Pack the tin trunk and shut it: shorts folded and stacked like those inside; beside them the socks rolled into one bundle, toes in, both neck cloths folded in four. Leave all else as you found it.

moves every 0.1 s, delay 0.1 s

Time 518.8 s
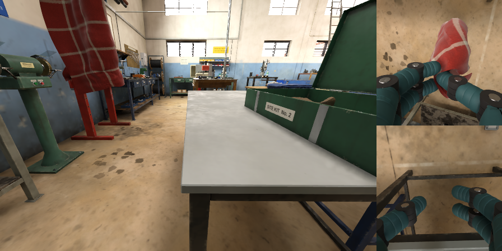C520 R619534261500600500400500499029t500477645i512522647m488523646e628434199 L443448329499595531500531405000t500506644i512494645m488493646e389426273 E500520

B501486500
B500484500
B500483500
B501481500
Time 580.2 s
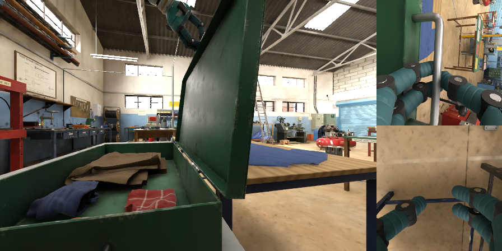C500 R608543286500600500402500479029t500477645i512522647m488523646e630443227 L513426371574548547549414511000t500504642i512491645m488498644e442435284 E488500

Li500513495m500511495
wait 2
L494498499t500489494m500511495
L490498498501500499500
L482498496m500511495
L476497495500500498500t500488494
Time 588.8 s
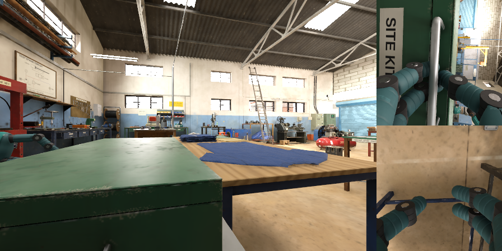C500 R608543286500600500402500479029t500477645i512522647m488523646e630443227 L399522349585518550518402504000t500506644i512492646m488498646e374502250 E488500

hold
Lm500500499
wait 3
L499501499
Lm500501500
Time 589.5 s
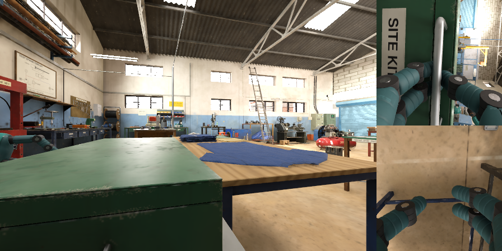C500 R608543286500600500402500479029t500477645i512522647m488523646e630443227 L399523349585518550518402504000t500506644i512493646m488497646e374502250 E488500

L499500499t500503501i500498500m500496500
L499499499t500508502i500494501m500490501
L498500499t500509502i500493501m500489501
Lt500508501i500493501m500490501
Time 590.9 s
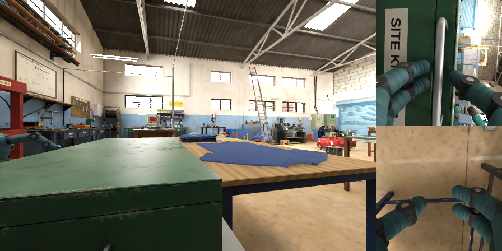C500 R608543286500600500402500479029t500477645i512522647m488523646e630443227 L398523348585518550518402504021t500520646i512481647m488482647e374502250 E488500

L500500499
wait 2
Lt500503500i500497500m500497500
hold
L499500500
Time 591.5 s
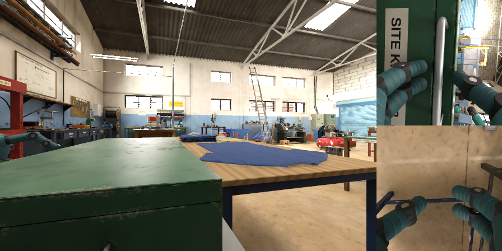C500 R608543286500600500402500479029t500477645i512522647m488523646e630443227 L398523348585518550518402504029t500524646i512478647m488478647e374502250 E488500

hold
Lt500501500i500499500m500498500
Lt500501500i500499500
L498500498t500502500i500498500m500498500
L493499496
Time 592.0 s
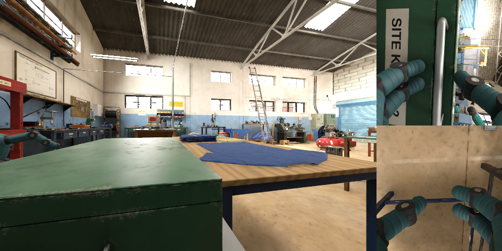C500 R608543286500600500402500479029t500477645i512522647m488523646e630443227 L397523348585518550518402504033t500526646i512476647m488475647e374502250 E488500

L487497492t500504500i500496500m500496500
L482496489
L479495487t500505500i500495500m500495500
L478495486
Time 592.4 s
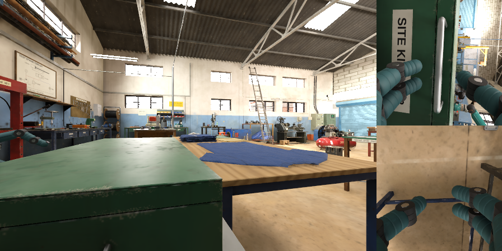C500 R608543286500600500402500479029t500477645i512522647m488523646e630443227 L391522344585518550518402504041t500529646i512472647m488472647e373501248 E488500

L478493483t500505500i500495500m500495500
L477492481
L478491479t500505500i500495500m500495500
L478490478
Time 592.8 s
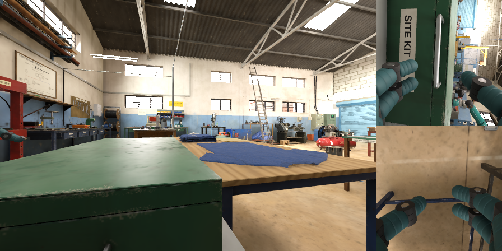C500 R608543286500600500402500479029t500477645i512522647m488523646e630443227 L381519337585518550518402504050t500534646i512467647m488467647e370499245 E488500

L477489478t500505500i500495500m500495500
L477489478501500499500
L481491481t500504500i500496500m500496500
L485494485
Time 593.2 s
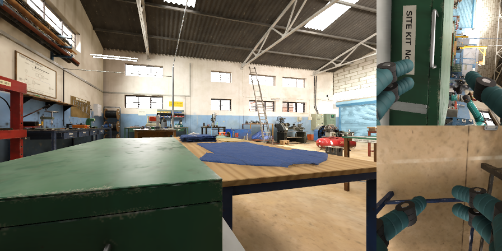C500 R608543286500600500402500479029t500477645i512522647m488523646e630443227 L372514327585517550518402504060t500539646i512462647m488462647e367495239 E488500

L491495490
L496498496
hold
hold
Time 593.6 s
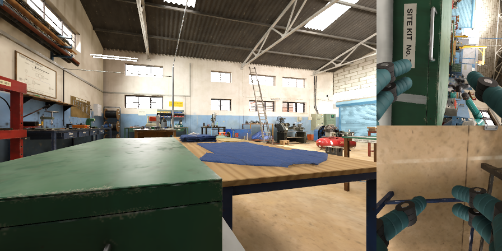C500 R608543286500600500402500479029t500477645i512522647m488523646e630443227 L368513324585517550518402504064t500541646i512461647m488460647e366494238 E488500

hold
hold
hold
hold
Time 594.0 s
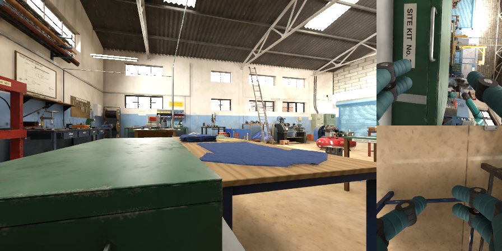C500 R608543286500600500402500479029t500477645i512522647m488523646e630443227 L368513324585517550518402504064t500541646i512460647m488460647e366494238 E488500

hold
hold
hold
hold
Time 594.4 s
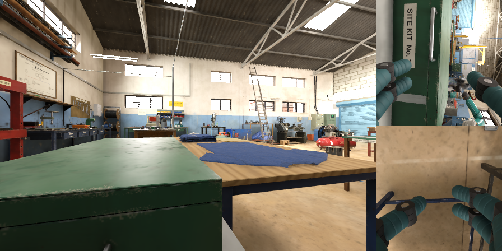C500 R608543286500600500402500479029t500477645i512522647m488523646e630443227 L368513324585517550518402504064t500541646i512460647m488460647e366494238 E488500

done
